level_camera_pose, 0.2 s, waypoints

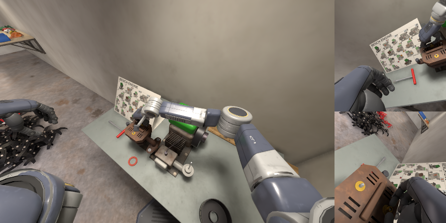R -143 534 397, 8 99 12, -86 1 51, 4, tips 17 32 106, 18 60 107, 7 43 69, -10 40 61, -22 40 55. L -411 310 218, 0 100 0, -25 0 -97, 35, tips 15 -22 124, 21 -72 126, 4 -72 125, -13 -73 121, -28 -74 110. Base. Head 5 47. Camera 723, 0 73 68, 100 0 0
R464634349508599512414501551004t500500500i500500500m500500500r500500500l500500500 L397577305500600500475500403035t500500500i500500500m500500500r500500500l500500500 B500500500 E500500

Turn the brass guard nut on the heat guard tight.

R464633349503599514402500521000t500504500i500497501m500500506r500500505l501499505 L397578304t500500501l499501500
